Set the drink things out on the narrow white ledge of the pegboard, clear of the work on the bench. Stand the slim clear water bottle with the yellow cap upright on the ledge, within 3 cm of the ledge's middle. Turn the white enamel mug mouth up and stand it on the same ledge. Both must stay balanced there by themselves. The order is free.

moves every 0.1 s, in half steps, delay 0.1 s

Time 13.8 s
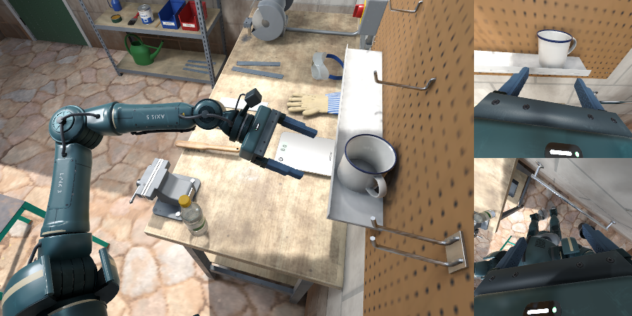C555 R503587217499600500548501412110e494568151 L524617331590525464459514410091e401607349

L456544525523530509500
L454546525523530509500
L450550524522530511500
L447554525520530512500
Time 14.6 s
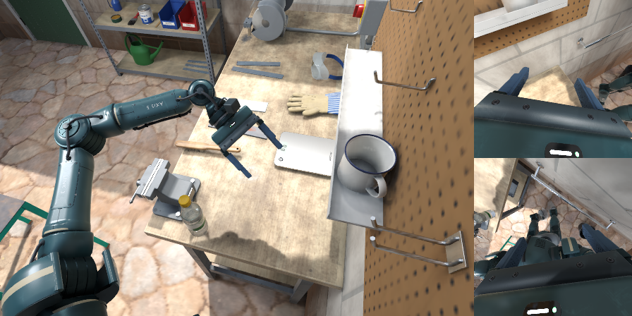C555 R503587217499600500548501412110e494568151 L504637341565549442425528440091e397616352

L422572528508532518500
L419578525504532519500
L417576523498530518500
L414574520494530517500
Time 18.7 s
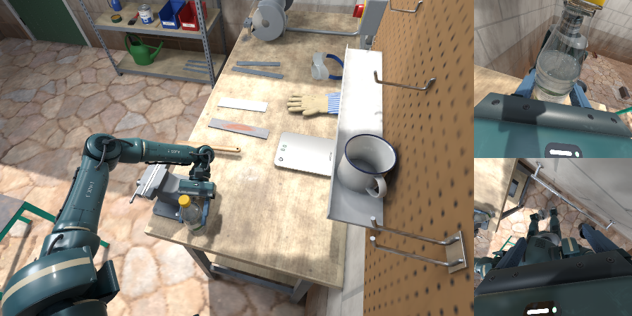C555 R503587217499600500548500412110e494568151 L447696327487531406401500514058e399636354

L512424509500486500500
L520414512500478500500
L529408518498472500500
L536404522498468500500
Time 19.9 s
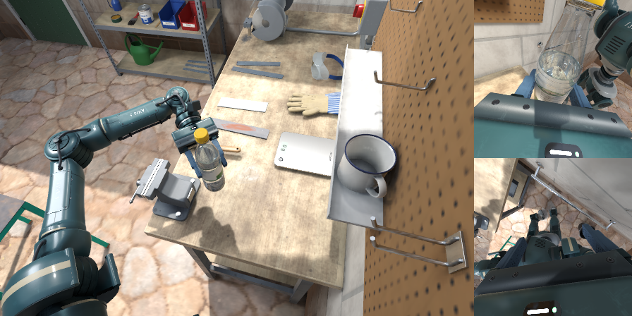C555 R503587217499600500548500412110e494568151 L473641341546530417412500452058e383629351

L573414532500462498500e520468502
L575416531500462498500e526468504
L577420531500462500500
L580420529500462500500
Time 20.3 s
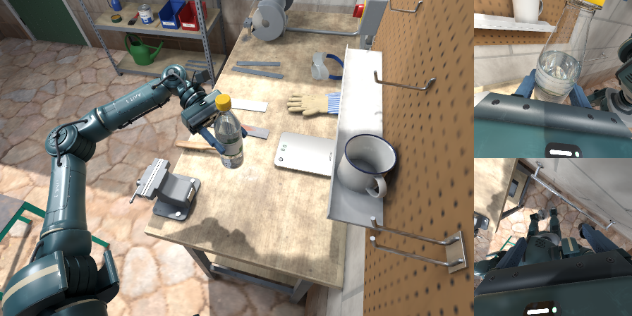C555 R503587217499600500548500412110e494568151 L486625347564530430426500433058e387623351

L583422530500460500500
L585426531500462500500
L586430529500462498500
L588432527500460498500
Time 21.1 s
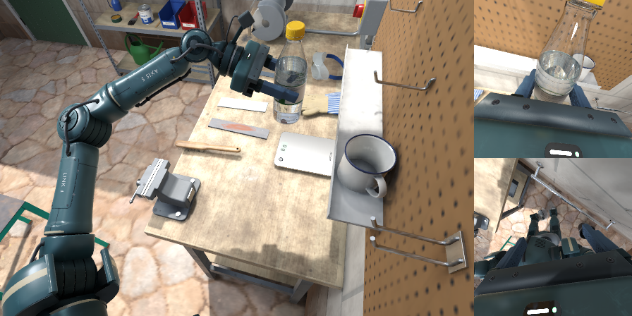C555 R503587217499600500548500412110e494568151 L524595361592530476476499403058e406605349

L592466518502460500500e569444464
L591476515502462500500e573448456
L586490510502464500500e572454452
L580502507502466498500
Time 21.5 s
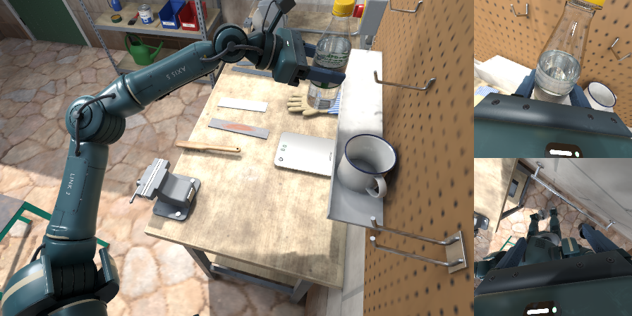C555 R504587217499600500548500412110e494568151 L543589364595531502502499400058e421594342

L569516503500472498500
L553526499500482500500e548496476
L531522499
L510508500502496500500
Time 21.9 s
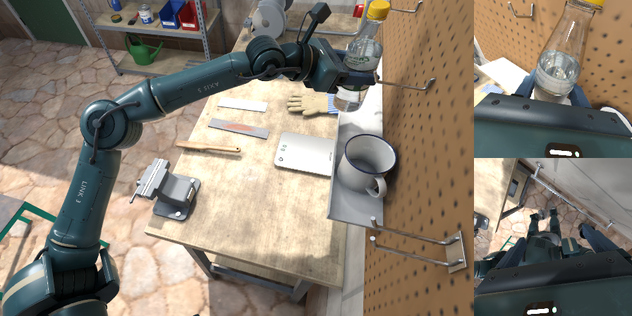C555 R504587217499600500548500412110e494568151 L556592364594530517519499402058e433589334

hold
hold
L498500498
hold
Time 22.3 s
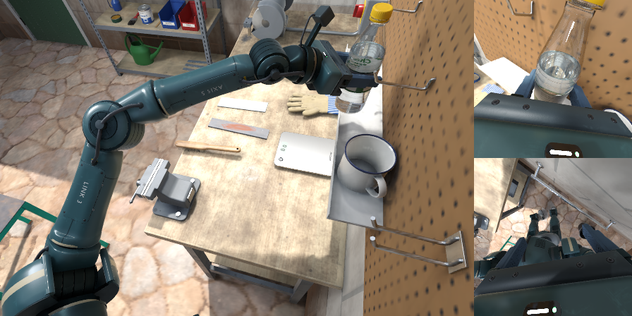C555 R503587217499600500548500412110e494568151 L557592364594530519520500402058e435589333

L511500498
L528500492
L540508486500502500500
L537520488
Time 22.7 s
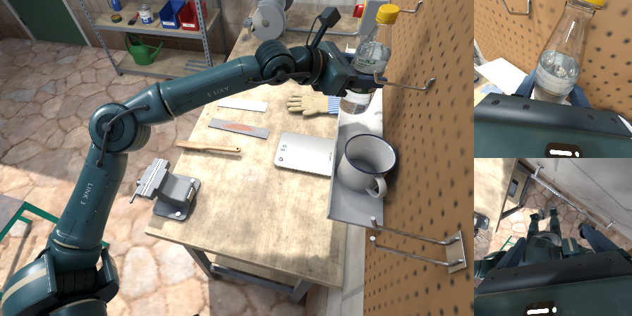C555 R503587217499600500548500412110e494568151 L559593364594530519520500402058e438590332

L522526494
L506526499
L500526500
L500524500
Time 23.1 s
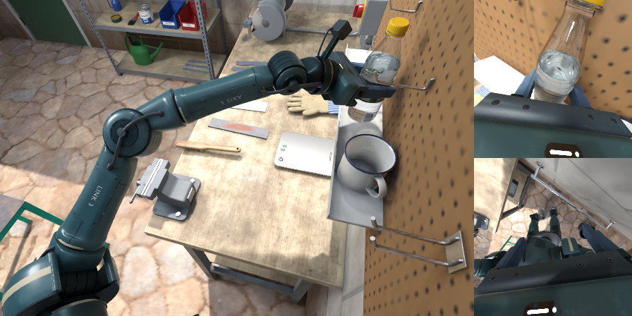C555 R503587217499600500548500412110e494568151 L565599363594530518519500402058e442593331

L500516500
L498506500
hold
hold
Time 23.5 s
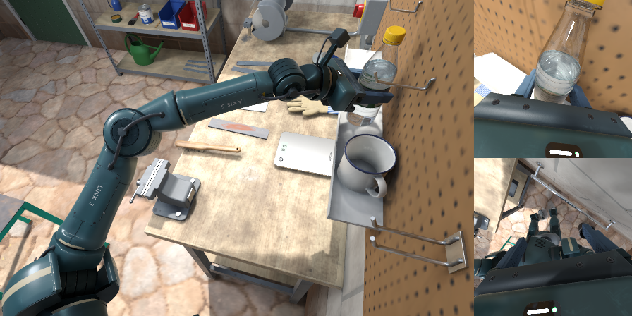C555 R504587217499600500548500412110e494568151 L565602363594530518519500402058e442594332

hold
L500500500500500500517
hold
hold
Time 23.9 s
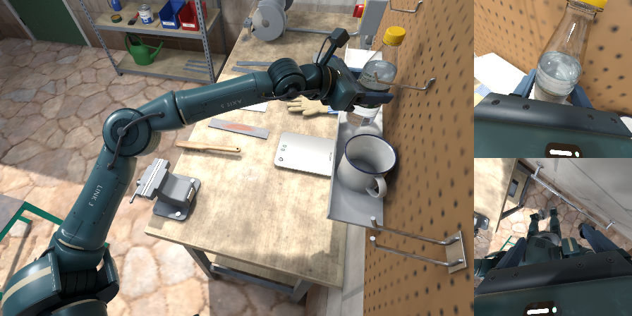C555 R503587217499600500548500412110e494568151 L565601363594530518519500402066e442594332

hold
L486498497
L460490494e456482515
L432480492e425478525
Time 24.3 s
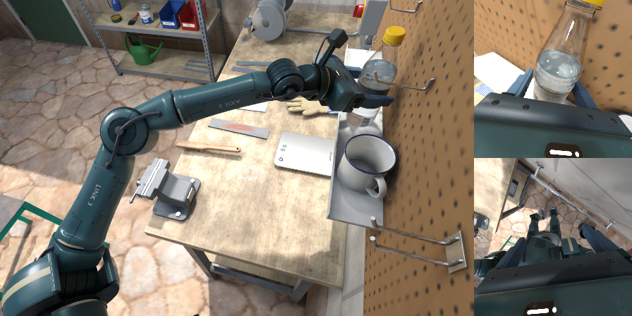C555 R504587217499600500548501412110e494568151 L563601362594530518519500402075e441593332

L412480489e407484533
L400486491e395500539
L396494498500500502500e395522543
L399500505e403540542
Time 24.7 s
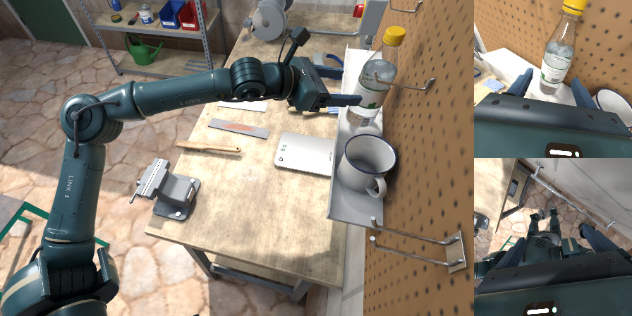C555 R503587217499600500548501412110e494568151 L545598360594530518519500402075e422590339

L410500511e415540533
L436500511500500500500e443528518
L470502506
hold
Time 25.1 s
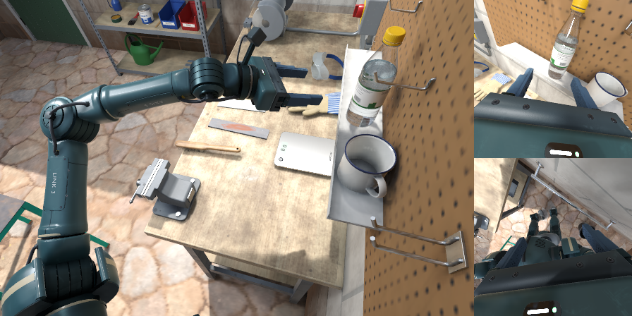C555 R503587217499600500548501412110e494568151 L528598361594529518519500402075e405597345

hold
hold
hold
hold
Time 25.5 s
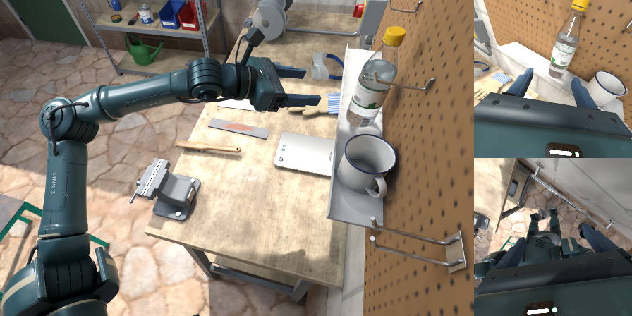C555 R503587217499600500548500412110e494568151 L528598361594530518519500402075e404598345

hold
hold
hold
hold
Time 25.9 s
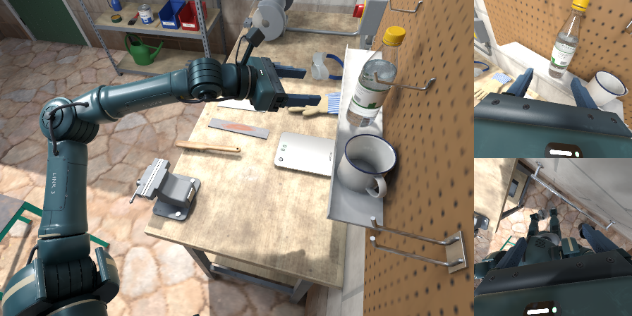C555 R503587217499600500548500412110e494568151 L528598361594530518519500402075e404598345

hold
hold
hold
hold
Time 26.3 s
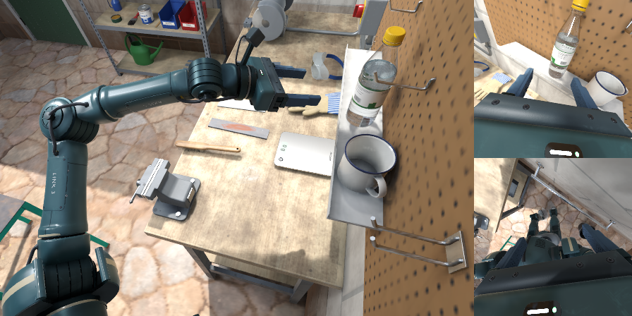C555 R503587217499600500548500412110e494568151 L528598361594530518519500402075e404598345

done
